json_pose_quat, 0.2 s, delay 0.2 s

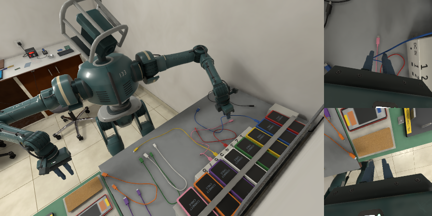R 332 -329 119, 17 4 -99, 14 -99 -1, 23. L 388 526 76, 6 33 -94, 98 -19 -1, 24. Base. Camera 852 -43 766, -70 27 -66, 44 89 -10
{"right": {"position": [0.332, -0.329, 0.119], "rotation": [0.012, -0.994, -0.068, -0.086], "gripper": 0.023}, "left": {"position": [0.388, 0.526, 0.076], "rotation": [0.109, -0.761, -0.626, -0.128], "gripper": 0.024}, "base": [0.000, 0.000, 0.000]}

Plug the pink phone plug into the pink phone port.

{"left": {"position": [0.392, 0.568, 0.060], "rotation": [0.119, -0.734, -0.656, -0.129]}}
